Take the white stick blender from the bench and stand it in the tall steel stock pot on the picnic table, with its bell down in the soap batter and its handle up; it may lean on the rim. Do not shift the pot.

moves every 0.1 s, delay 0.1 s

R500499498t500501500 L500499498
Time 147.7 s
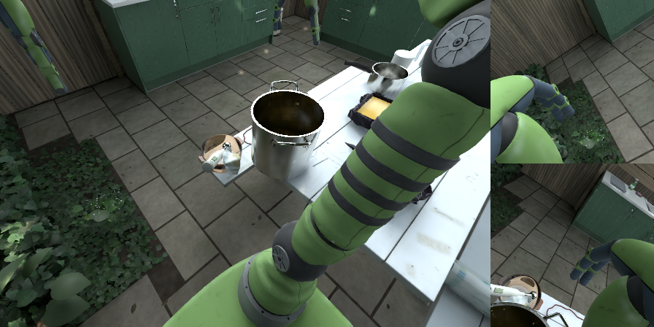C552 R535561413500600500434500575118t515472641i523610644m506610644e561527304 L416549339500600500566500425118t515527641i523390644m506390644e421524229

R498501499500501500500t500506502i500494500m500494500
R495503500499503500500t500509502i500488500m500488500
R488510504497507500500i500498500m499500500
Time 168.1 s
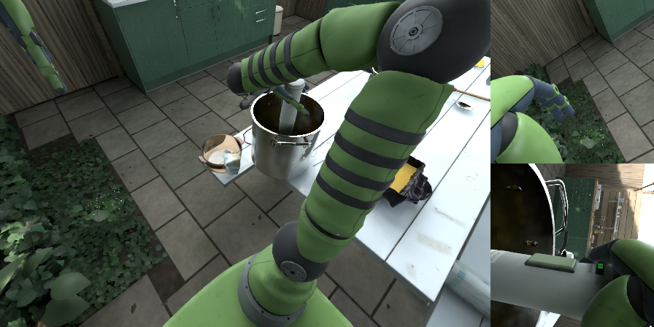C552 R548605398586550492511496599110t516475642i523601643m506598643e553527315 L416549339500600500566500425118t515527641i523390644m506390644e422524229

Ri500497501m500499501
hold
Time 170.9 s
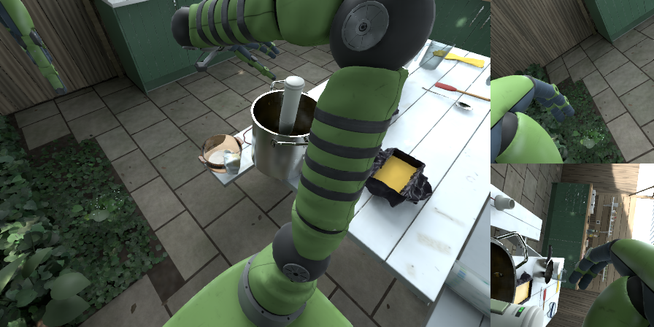C552 R520578403586550492511496599108t516479643i523603644m506603644e539526320 L417549339500600500566500425118t515527641i523390644m506390644e422524229

hold
hold
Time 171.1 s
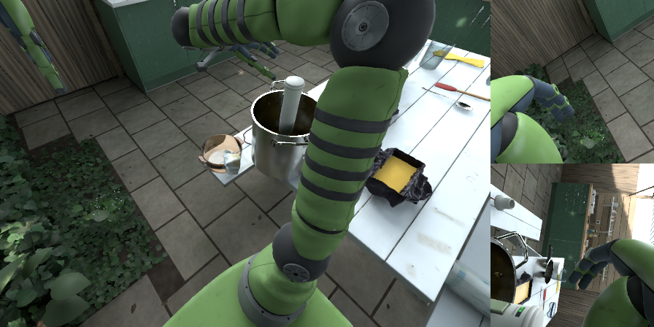C552 R520578403586550492511496599108t516479643i523603644m506603644e539526320 L417549339500600500566500425118t515527641i523390644m506390644e422524229

hold
hold
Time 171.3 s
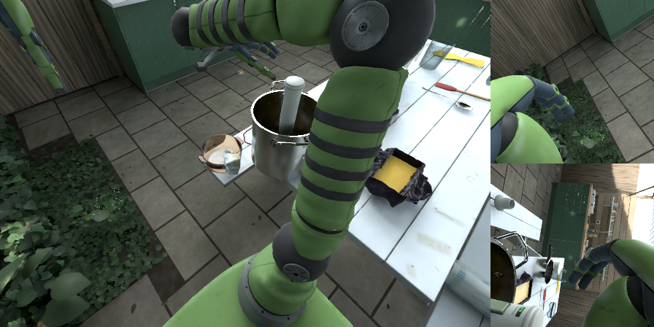C552 R520578403586550492511496599108t516479643i523603644m506603644e539526320 L417549339500600500566500425118t515527641i523390644m506390644e422524229

hold
hold
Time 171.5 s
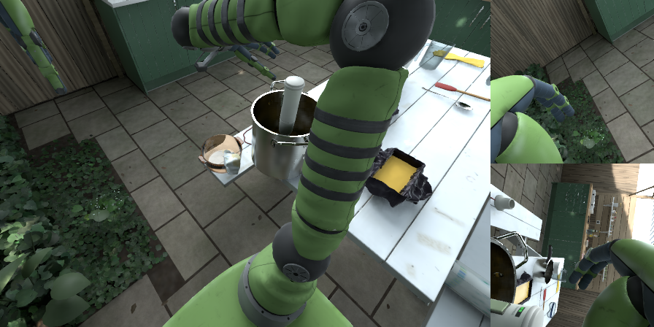C552 R520578403586550492511496599108t516479643i523603644m506603644e539526320 L417549339500600500566500425118t515527641i523390644m506390644e422524229

done
